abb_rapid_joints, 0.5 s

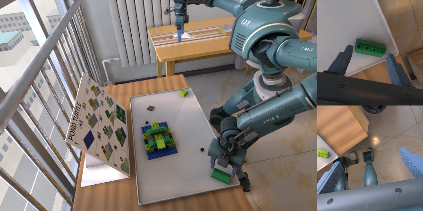R joints 97 52 -81 110 -81 102 -121, 420 -220 255, 0 0 -100, 0 -100 0, 110. L joints 39 118 -82 120 92 -46 -108, 188 521 54, 0 -1 -100, -94 35 0, 63. Torso joints 343. Base. Camera 286 943 700, 20 -74 -64, -98 -19 -8
T_ROB_R: MoveAbsJ [96.7,52.1,-80.6,110.2,-80.8,102.3,-120.5], vmax, fine, tool0;
T_ROB_R: g_MoveTo 110.0;
T_ROB_L: MoveAbsJ [38.8,118.1,-82.0,119.6,92.5,-45.8,-108.5], vmax, fine, tool0;
T_ROB_L: g_MoveTo 63.2;
Set_torso [343.5];
Set_base [0.0,0.0,0.0];

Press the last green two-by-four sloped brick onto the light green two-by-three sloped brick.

T_ROB_L: MoveAbsJ [38.3,116.9,-82.8,119.2,91.1,-44.6,-107.6], vmax, fine, tool0;
T_ROB_L: g_MoveTo 61.4;
Set_base [-0.1,0.0,0.0];
